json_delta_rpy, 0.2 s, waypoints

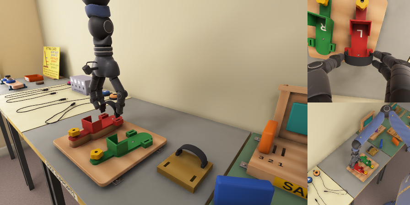R 692 -180 891, 1 0 -100, 23 97 0, 81, tips 0 -52 177, 15 51 178, -15 51 178. Camera 204 -547 1112, 88 34 -34, 36 -93 0

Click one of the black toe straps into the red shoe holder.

{"arm": {"position": {"x": -0.1, "y": -0.2, "z": -3.3}, "grip": 0.43, "thumb": {"thumb_x": 0.0, "thumb_y": 5.4, "thumb_z": -0.2}, "index": {"index_x": 0.0, "index_y": -4.4, "index_z": -0.4}, "middle": {"middle_x": 0.0, "middle_y": -3.4, "middle_z": -0.3}}}
